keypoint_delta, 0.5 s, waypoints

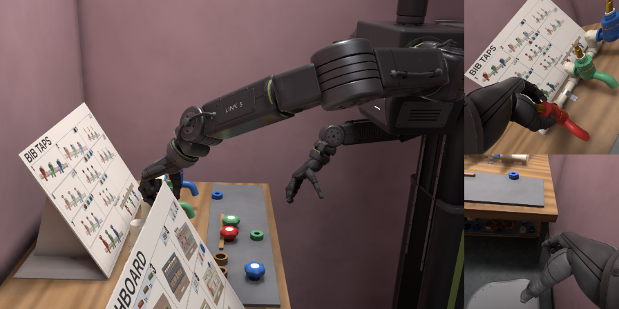R 231 595 1328, 8 84 -53, -88 31 36, 81, tips 13 -10 103, 18 89 104, 3 90 105, -11 90 102, -24 88 86. L -134 429 922, 0 100 0, 94 0 -34, 30, tips 16 -17 105, 20 -60 106, 5 -59 105, -9 -36 47, -18 -35 43. Camera 570, 1 33 94, 100 -3 0

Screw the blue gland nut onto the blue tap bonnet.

R500500500 L500454500511500496491501504t497505499i500494499m501493500r500501508l501502505
